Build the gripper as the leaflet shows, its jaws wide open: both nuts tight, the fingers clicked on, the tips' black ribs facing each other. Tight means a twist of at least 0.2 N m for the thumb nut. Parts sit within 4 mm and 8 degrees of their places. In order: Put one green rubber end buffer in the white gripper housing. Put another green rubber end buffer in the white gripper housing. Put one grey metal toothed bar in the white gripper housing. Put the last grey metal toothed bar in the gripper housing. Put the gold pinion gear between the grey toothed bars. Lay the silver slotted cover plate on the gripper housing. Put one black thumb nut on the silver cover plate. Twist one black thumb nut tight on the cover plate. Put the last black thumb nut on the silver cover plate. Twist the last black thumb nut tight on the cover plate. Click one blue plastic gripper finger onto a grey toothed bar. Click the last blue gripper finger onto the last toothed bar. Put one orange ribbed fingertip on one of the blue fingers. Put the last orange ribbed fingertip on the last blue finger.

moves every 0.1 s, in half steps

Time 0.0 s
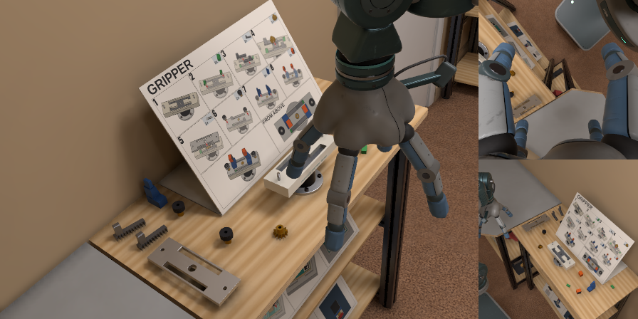C540 R521614362500600500450500414161t500407658i593500658m500593658r407500658e591557357

hold
B500500497
B500500489
B501500477
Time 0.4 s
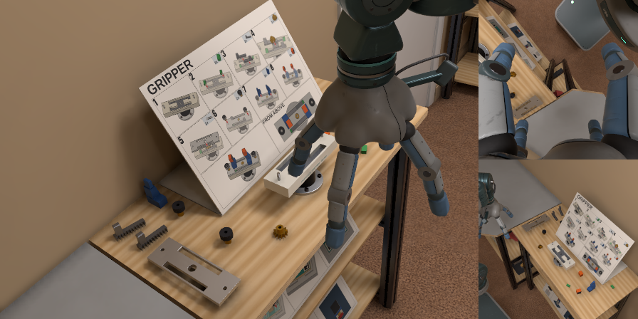C540 R522614363500600500448500415161t500407658i593500658m500593658r407500658e592557358

B501500465
B501500455
R502500501 B502500446
R501500502 B502500439
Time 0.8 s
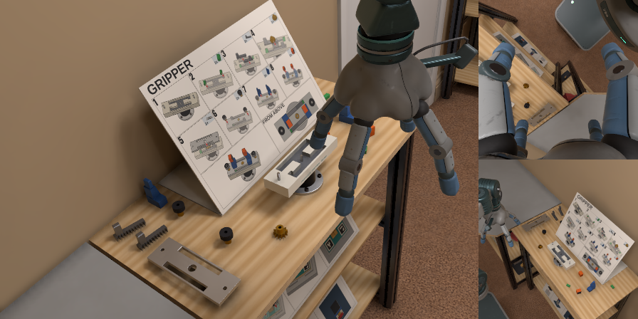C540 R530614375500600500436500423161t500407658i593500658m500593658r407500658e598557359

B502500432
B502500427
B502500423
B502500421
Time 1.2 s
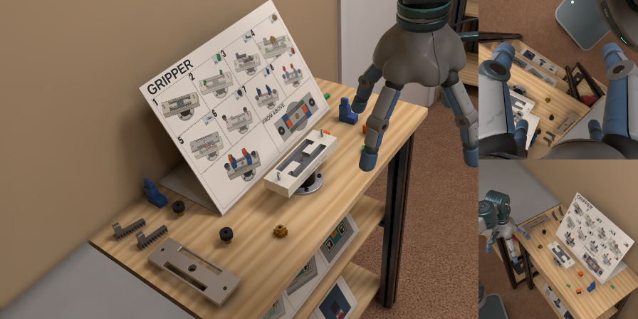C540 R545614390500600500421500439161t500407658i593500658m500593658r407500658e607557359

B502500421
B502500422
B503500425
B503500430
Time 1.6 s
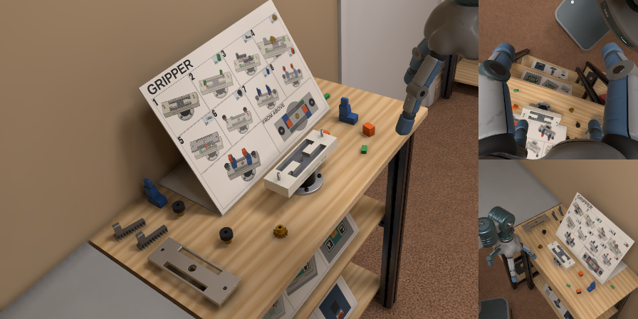C540 R565614402500600500409500459161t500407658i593500658m500593658r407500658e618557357

R500500500 B502500436
B501500443
B501500452
B501500463
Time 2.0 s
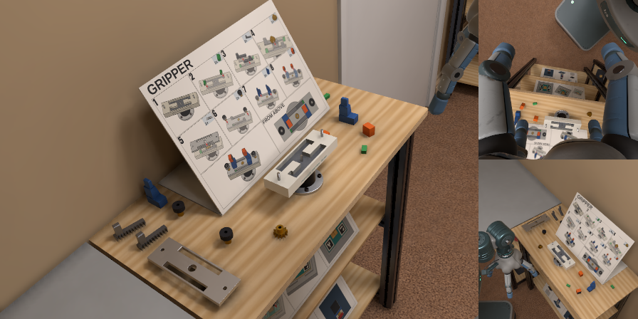C540 R580614407500600500403500474161t500407658i593500658m500593658r407500658e625557354

B501500474
R498498499 B501500484
B502500494
R498500499 B510500501
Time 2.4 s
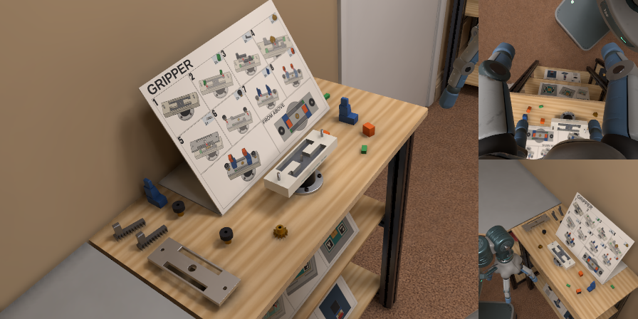C540 R583614408500600500402500478161t500407658i593500658m500593658r407500658e628557353

B524500504
B539500505
B550500505
B556500506
